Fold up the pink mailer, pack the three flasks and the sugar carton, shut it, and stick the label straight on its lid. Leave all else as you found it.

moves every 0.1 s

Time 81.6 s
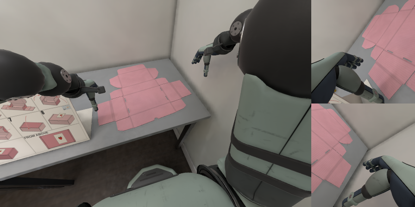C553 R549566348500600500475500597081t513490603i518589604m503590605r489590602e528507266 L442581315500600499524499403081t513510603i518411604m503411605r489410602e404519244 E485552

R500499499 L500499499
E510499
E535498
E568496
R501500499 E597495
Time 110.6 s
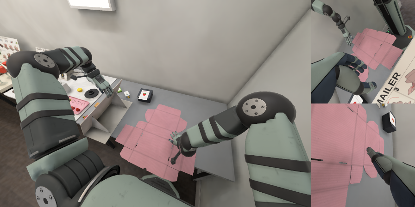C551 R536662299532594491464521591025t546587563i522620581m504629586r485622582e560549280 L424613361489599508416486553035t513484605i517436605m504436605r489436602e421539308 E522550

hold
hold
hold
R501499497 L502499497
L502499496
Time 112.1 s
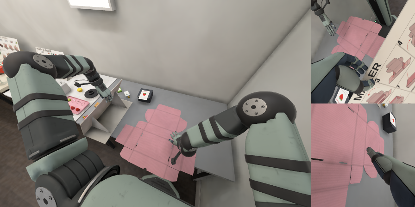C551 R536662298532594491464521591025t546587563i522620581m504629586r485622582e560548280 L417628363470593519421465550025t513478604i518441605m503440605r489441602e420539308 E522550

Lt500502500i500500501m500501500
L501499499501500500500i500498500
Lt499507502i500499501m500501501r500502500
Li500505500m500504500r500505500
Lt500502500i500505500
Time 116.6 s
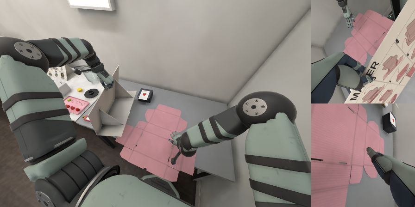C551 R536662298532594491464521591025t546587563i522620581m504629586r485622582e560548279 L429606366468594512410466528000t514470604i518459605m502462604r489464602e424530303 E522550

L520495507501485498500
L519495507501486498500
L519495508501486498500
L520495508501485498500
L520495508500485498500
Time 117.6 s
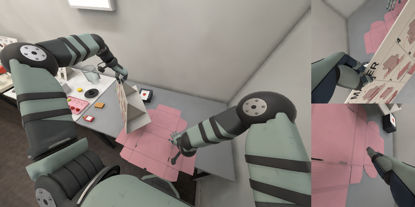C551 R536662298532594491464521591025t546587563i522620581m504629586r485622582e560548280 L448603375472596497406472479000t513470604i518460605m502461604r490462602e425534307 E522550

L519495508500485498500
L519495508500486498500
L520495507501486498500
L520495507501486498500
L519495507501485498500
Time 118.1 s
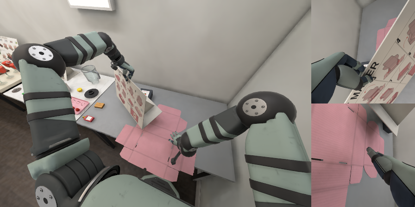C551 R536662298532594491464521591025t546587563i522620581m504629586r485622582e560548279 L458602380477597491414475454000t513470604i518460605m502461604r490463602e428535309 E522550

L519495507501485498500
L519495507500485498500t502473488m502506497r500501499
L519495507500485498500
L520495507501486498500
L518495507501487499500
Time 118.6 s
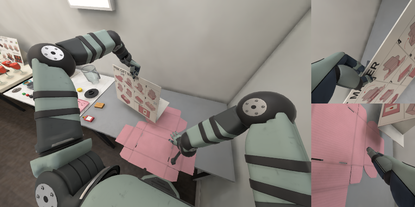C551 R536662298532594491464521591025t546587563i522620581m504629586r485622582e560548279 L469600385485598485431479431000t513470604i518460605m504461604r490462602e434536311 E522550

L511496503500491499500
hold
L500498498
L500498498
L501497498
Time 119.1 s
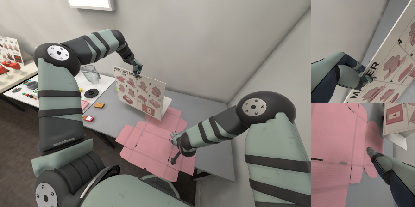C551 R536662298532594491464521591025t546587563i522620581m504629586r485622582e560548280 L472599387487598484436480426000t513470604i518460605m504461605r489462602e436536312 E522550

L501490498
L501482498
L501477497
L501478497
L500485498
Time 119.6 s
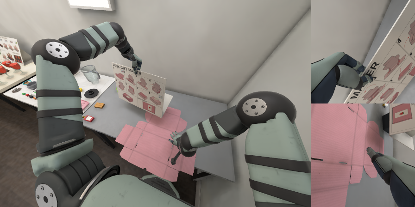C551 R536662298532594491464521591025t546587563i522620581m504629586r485622582e560548279 L472593387487598484436480426000t513470604i518460605m504461605r489462602e438533311 E522550

hold
L500499498t502473487m500508496r500501500
hold
hold
B500500494
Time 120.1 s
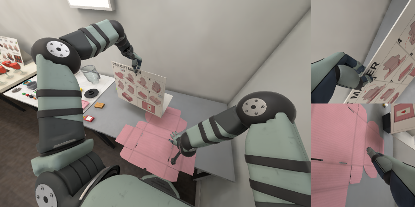C551 R536662298532594491464521591025t546587563i522620581m504629586r485622582e560548279 L472591387487598484436479426000t513470604i518460605m505461605r489462602e439533311 E522550

B501501483
B501502471
B501503460
B501503450
B502504440
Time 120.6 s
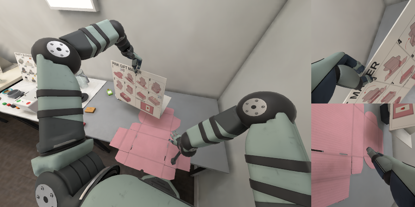C551 R536662298532594491464521591025t546587563i522620581m504629586r485622582e560548279 L472591387487598484436479426000t513470604i518460605m505461605r489462602e439533311 E522550

B503505432
B503505427
B503505424
Lt503473487i497518491m499508495r501502499 B503505421
B503505419
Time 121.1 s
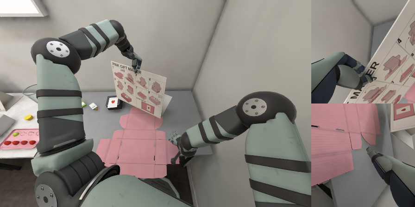C551 R536662298532594491464521591025t546587563i522620581m504629586r485622582e560548279 L472591387487598484436479426000t513470604i518459605m505461605r489462602e439533311 E522550

B502505422
B502505426
B502504430
B502504437
B502504445
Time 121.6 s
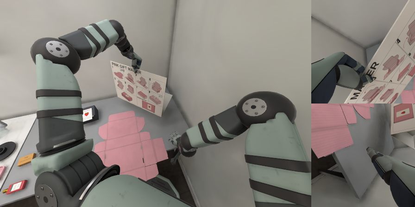C551 R536662298532594491464521591025t546587563i522620581m504629586r485622582e560548279 L472591387487598484436479426000t513470604i518460605m503461604r490462602e439533311 E522550

B502503456
L500498498 B501502468
Lr500501500 B501501479
B500501490
hold
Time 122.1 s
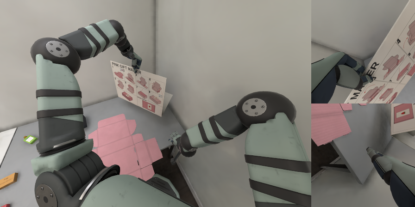C551 R536662298532594491464521591025t546587563i522620581m504629586r485622582e560548279 L472591387487598484436479426000t513470604i518460605m503461604r490462602e438533311 E522550

hold
hold
hold
hold
L501514497
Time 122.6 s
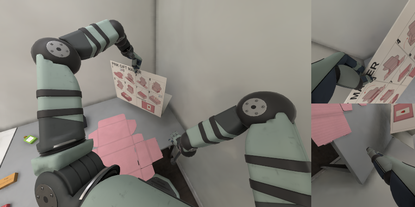C551 R536662298532594491464521591025t546587563i522620581m504629586r485622582e560548280 L472591387487598484436479426000t513470604i518460605m503461604r490462602e439533311 E522550

L500530497
L499538497
L500536498
L501532498
L501528498
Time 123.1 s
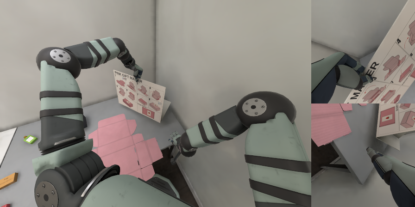C551 R536662298532594491464521591025t546587563i522620581m504629586r485622582e560548279 L472609386487598484436479426000t513470604i518460605m503461604r490462602e434540314 E522550

L502524499501500501500
L502522500
L502520501
L503518503
L506513509
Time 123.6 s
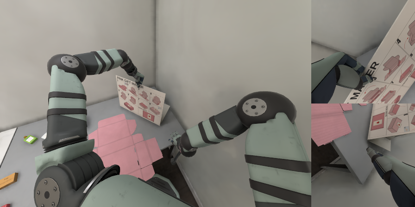C551 R536662298532594491464521591025t546587563i522620581m504629586r485622582e560548280 L472620387486598484436479426000t513470604i518460605m503461604r490462602e435546317 E522550

L509508515
L510507517
L510508517t502473487m502508495
L510510518
L509510516
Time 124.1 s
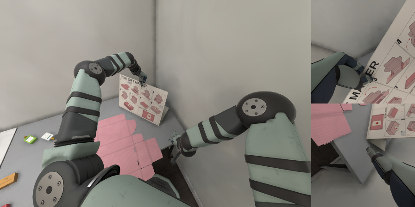C551 R536662298532594491464521591025t546587563i522620581m504629586r485622582e560548280 L478626398486598484436479426000t513470604i518459605m503461604r489462602e447554322 E522550

L505506509
hold
L499500498
hold
hold
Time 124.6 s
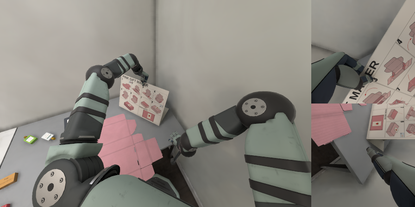C551 R536662298532594491464521591025t546587563i522620581m504629586r485622582e560548280 L479627401486598484436479426000t513470604i518459605m503461604r489462602e451558324 E522550

hold
L501498498500500500500
hold
hold
hold
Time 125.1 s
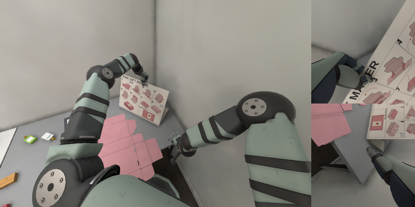C551 R536662298532594491464521591025t546587563i522620581m504629586r485622582e560548280 L479627400485598483437478426000t513470604i518459605m503461604r489462602e452558323 E522550

L501498497500500500500
hold
L501498498
hold
Lt501474488i498517491m502509494r500501499
L500499498t500487495i499508496m501504497
Lt500501500i501500500m500501500r501500500
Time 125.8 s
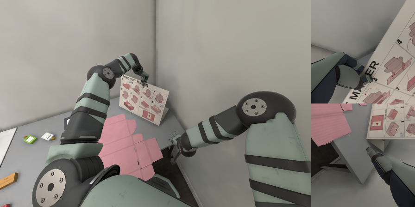C551 R536662298532594491464521591025t546587563i522620581m504629586r485622582e560548279 L479627400485597483437477426000t513470604i518459605m503461605r489462602e452558323 E522550

Li500499500m500499500r500499500
Lt500501500
Lm500499499r500499500
Lt500501500i500499500m500499499r500498500
Lt500505500i500495500m500494500r500494500
Lt500509500i500488500m499486500r500489500
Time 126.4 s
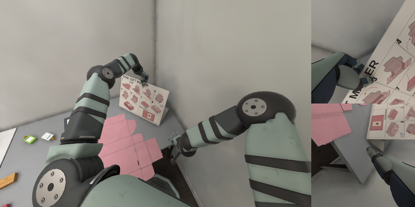C551 R536662298532594491464521591025t546587563i522620581m504629586r485622582e560548279 L479627400486597483437478426007t513474605i518454606m502456605r489457602e452558323 E522550

Lt500509500i500482499m501484500r500486501
Lt500505500i499485497m501489500r500491500
Lt500501500i499490497m501496500r500494499
Lt500498500i500501500r500495499
Li500505502m500501501r500497500
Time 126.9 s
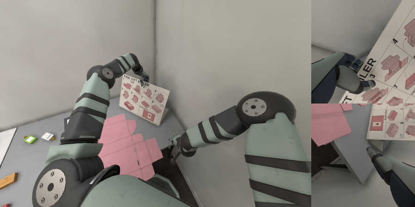C551 R536662298532594491464521591025t546587563i522620581m504629586r485622582e560548280 L479627400486598483437478426026t513480605i517438604m503443605r489443602e452558324 E522550

hold
Li500504501
Li500501500m500499500r500499500
R500497498 L502488502505500496500t500504500i500496500m500495500r500496500
R500494498 L506470510512500490500t500503500m500496500
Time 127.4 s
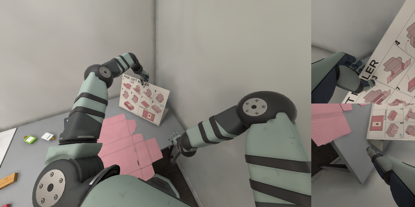C551 R536661298532594491464521591025t546587563i522620581m504629586r485622582e559548279 L480624402489599488436484425027t513480605i517441605m503441606r489440603e450557323 E522550

R500491498 L506461503511498487500i500497500
R500490498 L504465484503495487500t500505500i500496500m500496500r500496500
R500490498 L504476466495493487500t500508500i500494500m500493500r500493500
R501491498 L503490455489492488500t500509500i500492500m500491500r500491500
R501491499 L503503450485492488500
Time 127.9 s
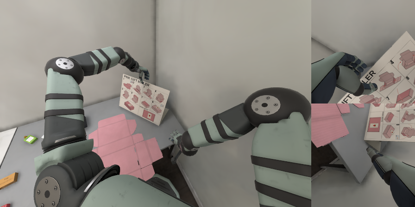C551 R536657298532594491464521591025t546587563i522620581m504629586r485622582e560544278 L483612389514598485443495418044t513489605i517432605m503432606r489432603e431547317 E522550

R501491500 L503514450483491488500
R500491499 L503522453483491488500
R500491499 L503527456484491488500
R501491499 L503531457484491488500
R501491498 L503533458484492488500
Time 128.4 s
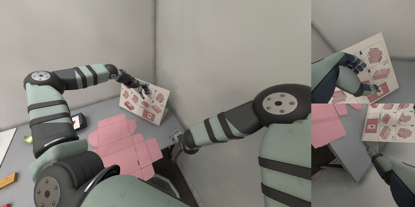C551 R536652298532594491464521591025t546587563i522620581m504629586r485622582e561540276 L485626365539584461455481413048t513491605i517430605m503430606r489429603e413555311 E522550

R501491498 L503534458484492488500
R501491499 L503534458484491488500
R500493499 L502524468488493491500e485523492
L501511484
hold
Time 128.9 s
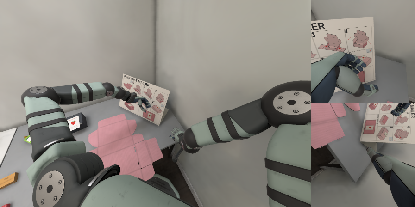C551 R536649298532594491464521591025t546587563i522620581m504629586r485622582e562537274 L487637350555568451460470413048t513491605i517430605m503430606r489429603e404567307 E522550

L501499499
hold
B499501503
R500499498 B497502511
B493504522
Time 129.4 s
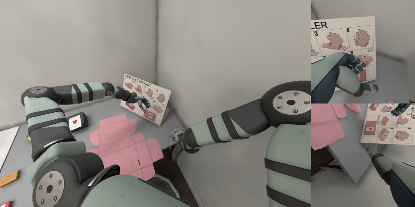C551 R536649298531594491464521591025t546587563i522620581m504629586r485622582e561537273 L486637350554568451460470413048t513491605i517430605m503430606r489429603e403567306 E522550

B490505533
B486507543
B484509553
B481510561
B479511568
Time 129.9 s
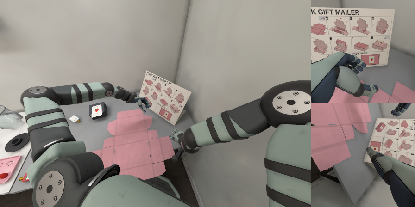C551 R536649298532594491464521591025t546587563i522620581m504629586r485622582e564536272 L486637350555568451460470413048t513491605i517430605m503430606r489429603e407567309 E522550

B477511574
B476512578
B474512580
B474513580
B475512580
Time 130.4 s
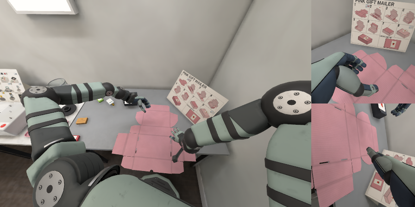C551 R536649298532594491464521591025t546587563i522620581m504629586r485622582e565536272 L486637350555568451460470413048t513491605i517430605m503430606r489429603e408567310 E522550

B476512579
B477511574
B478511569
B481510561
B484509554
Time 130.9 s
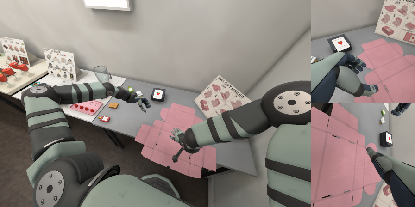C551 R537649298532594491464521591025t546587563i522620581m504629586r485622582e564537273 L487637350555568451460470413048t513491605i517430605m503430606r489429603e407567309 E522550

B487507544
B489505534
B493504523
B497502512
hold
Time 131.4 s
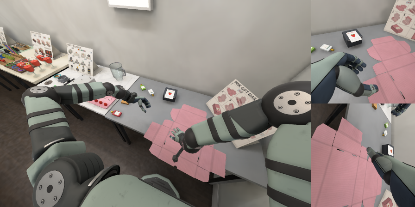C551 R537649299532594491464521591025t546587563i522620581m504629586r485622582e563537274 L487637350555568451460470413048t513491605i517430605m503430606r489429603e405567307 E522550

hold
hold
hold
hold
R500500498
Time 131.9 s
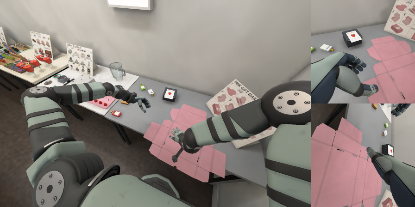C551 R536649298532594491464521591025t546587563i522620581m504629586r485622582e561537274 L486637350555568451460470413048t513491605i517430605m503430606r489429603e404567306 E522550

R501504499e501506500 L501504499e502505502
R501512499e501513500 L501511499e502512502
R501519499e500520500 L501519499e501520501
R500525499e500525502 L501524499e502523502
R500527499e500528503 L500527498e502524502
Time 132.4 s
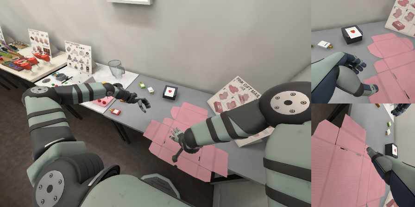C551 R536650298532594491464521591025t546587563i522620581m504629586r485622582e561536274 L486638350554568451460470413048t513491605i517430605m503430606r489429603e404566307 E522550

R500525498e500526502 L500524498e502523502
R501522498e500523501 L501522498e501523501
R501521498e500522501 L501520499e502522502
R501520499e501521500 L501519499e502520501
R500520499e501521500 L501520499e501521501
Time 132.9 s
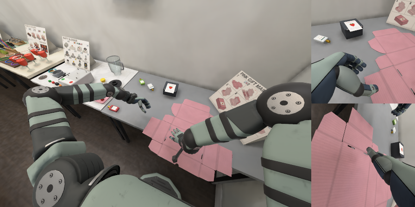C551 R536651298532594491464521591025t546587563i522620581m504629586r485622582e561537275 L487639350555568451460470413048t513491605i517430605m503430606r489429603e404566307 E522550

R500518499e501520499 L500519498e501521500
R500512499e502515496 L500513498e499518499
R501505499e502507497
hold
hold
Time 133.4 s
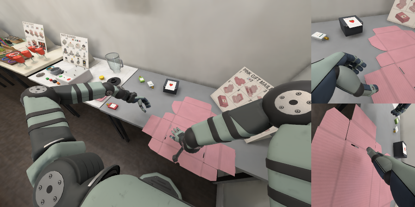C551 R536649299532594491464521591025t546587563i522620581m504629586r485622582e562536274 L487637350555568451460470413048t513491605i517430605m503430606r489429603e404566307 E522550

hold
R500500499
E497501
E479502
E452505
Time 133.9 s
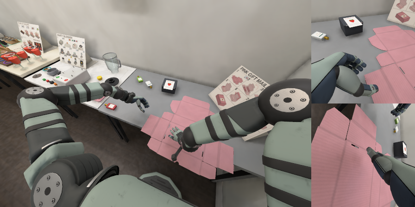C551 R533649300532594492460521589025t546587563i522620581m504629586r485622582e560536276 L482637350556568454464470412048t513491605i517430605m503430606r489429603e401566303 E520550

E427507
E419507
E434506
hold
hold
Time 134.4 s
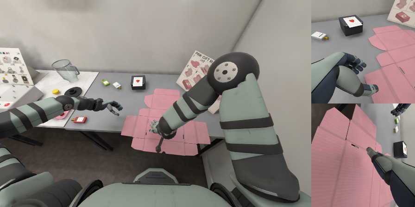C553 R508648307533594503433521571025t546587563i522620581m504629586r485622582e541536294 L443636337568568474495470405048t513491605i517430605m503430606r489429603e382566267 E501552

hold
hold
hold
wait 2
R511502496499494502500 L505500507494497496500
R520503492498488505500 L509502514489493493500
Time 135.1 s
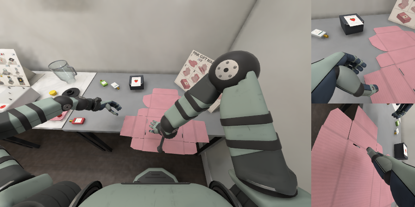C553 R509648307532595504430521568025t546587563i522620581m504629586r485622582e543536295 L443637338571566474497467406048t513491605i517430605m503430606r489429603e383566267 E500552

R526504492498485507500 L512503518487492492500
R526505492498485507500 L512503518486492491500
R525505491498485506500 L511503517486492491500
R523504491499485505500 L510503516487491491500
R523503491499485506500 L509503515487491491500
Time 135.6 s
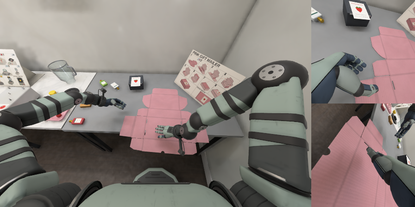C553 R522651303519598508411513544025t546587563i522620581m504628586r485622582e574542296 L449638348585544472503442419048t513491605i517430605m503430606r489429603e389568278 E500552

R524504491498485506500 L510503516486491491500
R524504492498485506500 L511503516486492491500
R524505492498485506500 L511503516487492491500
R524504492498485506500 L511503516487492491500
R524504492498485506500 L510503516487492491500
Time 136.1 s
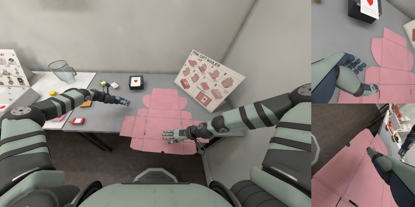C553 R534653299505600508402504518025t546587563i522620581m504628586r485622582e598549285 L454640357595523477503423437048t513491605i517430605m503430606r489429603e396574287 E500552

R524504493499485506500 L510503516486491491500
R523504492499485506500 L511503516486491491500
R523505492498486506500 L513505517486491491500
R523509493498486505500 L516509517487492492500
R519521494498489504500 L523519516490494494500
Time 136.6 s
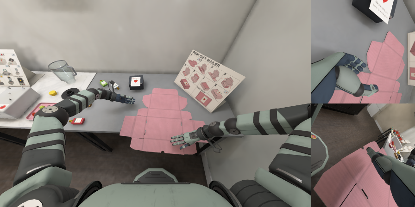C553 R546657295493600505401493491025t546587563i522620581m504628586r485622582e608553277 L462643367599503488498409458048t513491605i517430605m503430606r489429603e406584294 E500552

R512531495499493503500e500525510 L528526513494496496500
R506523497499496501500e498520509 L521519507
L508506502500499499500
R499499499501500500500
R499499498
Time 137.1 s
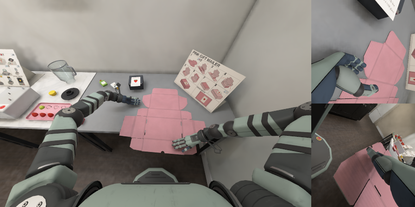C553 R548665294490599504401491486025t546587563i522620581m504628586r485622582e608559280 L468649370600500491496408461048t513491605i517430605m503430606r489429603e415591298 E500552

hold
hold
hold
R499499500
R498499500 L499500499
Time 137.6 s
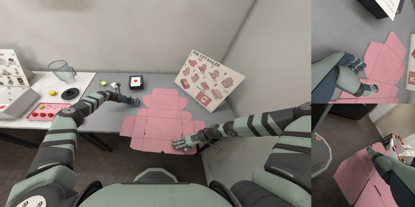C553 R547665294490599504401491487025t546587563i522620581m504628586r485622582e608559280 L468649370600500491496408461048t513491605i517430605m503430606r489429603e415591298 E500552

hold
hold
hold
R501510500 L501498497
R502519500 L503497496
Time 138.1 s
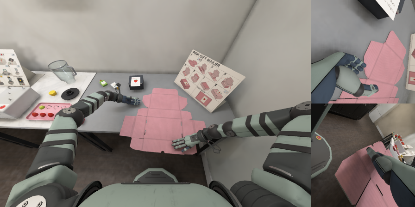C553 R548666295490599504401491487025t546587563i522620581m504628586r485622582e607561281 L468649370600500491496408461048t513491605i517430605m503430606r489429603e416591298 E500552

R502520500 L504497496
R501514500 L506498496
R500508499r500499500 L514498496
L523498496
L529499496
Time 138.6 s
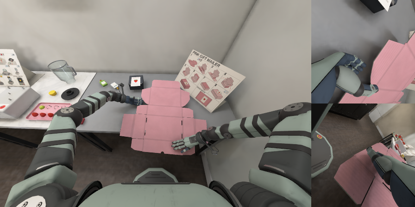C553 R548673295490599504401491487025t546587563i522620581m504629586r485622582e606566283 L476648369600500491496408461048t513491605i517430605m503430606r489429603e415590298 E500552

L530499496
L530499496
R499497500500501499500r500500499 L527499497
R493483504500507500500r500500499 L517500497
R485470507500515501500r499500498
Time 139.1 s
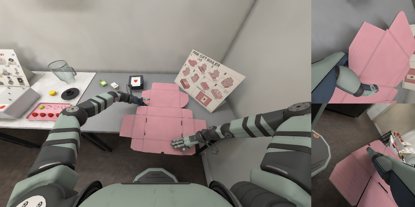C553 R546668296490599505401490494025t546587563i522620581m504629586r486620584e607564282 L488649367600500491496408461048t513491605i517430605m503430606r489429603e418591299 E500552

R480473508499519502500r499502497
R479484507499519502500
R480494508500519502500
R480499508500519502500
R480500508500519503500 L500499499
